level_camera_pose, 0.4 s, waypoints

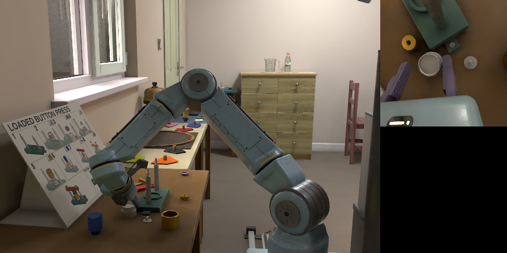R -166 447 1096, 29 77 57, 89 0 -45, 58. Camera 491, 0 19 98, 100 1 0
R459612524529577557589500455058

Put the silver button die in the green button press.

R458617524
